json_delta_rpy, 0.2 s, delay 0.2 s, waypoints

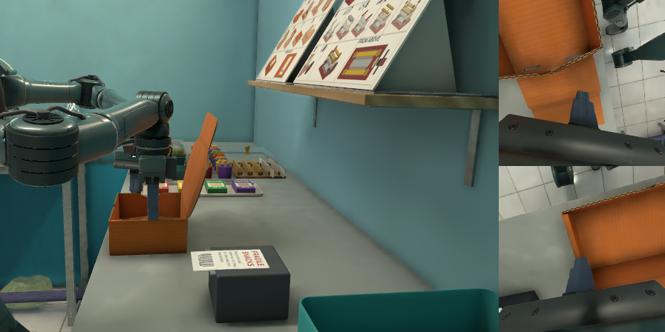R 455 -118 84, 0 0 -100, 3 100 0, 0. L 410 169 39, -6 -14 -99, -89 46 -1, 0. Base. Camera 460 -1040 361, 19 96 -19, 98 -19 4

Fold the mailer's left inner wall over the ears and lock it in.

{"right": {"position": {"x": 0.2, "y": -1.1, "z": -10.9}, "rotation": {"roll": -0.1, "pitch": 0.3, "yaw": -0.1}}, "left": {"position": {"x": 11.6, "y": 18.6, "z": 1.7}, "rotation": {"roll": 1.0, "pitch": -2.1, "yaw": -17.4}}, "base": {"forward": 0.4, "left": -0.5, "turn_left": 0.0}}
